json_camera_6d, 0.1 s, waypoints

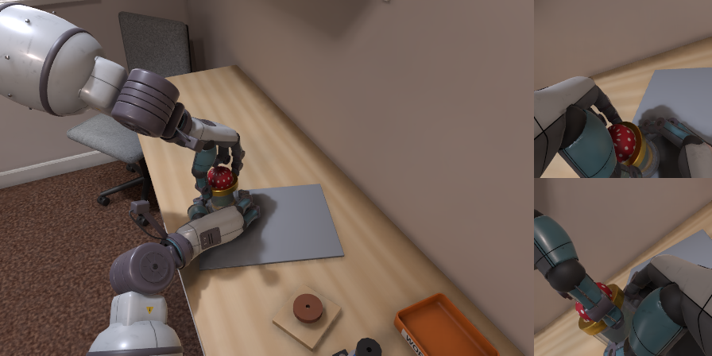R -94 48 798, -2 -35 94, 100 -5 0, 61, tips 23 15 154, 30 96 154, 7 97 154. L -97 5 770, 2 77 63, -60 52 -61, 43, tips 23 -15 153, 22 -102 155, 9 -55 79. Camera 570, -2 -78 -63
{"right": {"position": [-0.094, 0.048, 0.798], "rotation": [-0.049, -0.934, -0.354, 0.999, -0.054, 0.004], "gripper": 0.061, "thumb": [0.023, 0.015, 0.154], "index": [0.030, 0.096, 0.154], "middle": [0.007, 0.097, 0.154]}, "left": {"position": [-0.097, 0.005, 0.770], "rotation": [0.799, 0.370, -0.474, -0.601, 0.515, -0.611], "gripper": 0.043, "thumb": [0.023, -0.015, 0.153], "index": [0.022, -0.102, 0.155], "middle": [0.009, -0.055, 0.079]}}

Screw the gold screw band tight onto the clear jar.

{"right": {"position": [-0.093, 0.049, 0.798], "rotation": [-0.052, -0.933, -0.355, 0.998, -0.064, 0.022], "gripper": 0.047, "thumb": [0.020, 0.043, 0.149], "index": [0.030, 0.081, 0.152], "middle": [0.007, 0.088, 0.153]}, "left": {"position": [-0.097, 0.005, 0.771], "rotation": [0.792, 0.376, -0.480, -0.610, 0.511, -0.605], "gripper": 0.029, "thumb": [0.013, -0.042, 0.148], "index": [0.025, -0.075, 0.151], "middle": [0.009, -0.055, 0.079]}}
